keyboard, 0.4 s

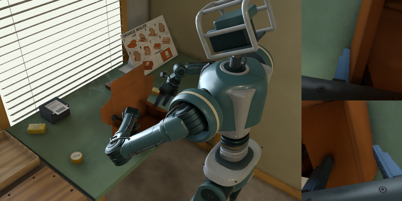R 51 1058 1395, -46 85 -23, 55 48 68, 71. L -120 1147 1194, -17 98 13, 63 1 78, 9. Base. Camera 1165, 0 60 80, 100 0 0

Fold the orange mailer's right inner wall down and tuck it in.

R> a13 f9 s16 i5 l4 x5 L> x1
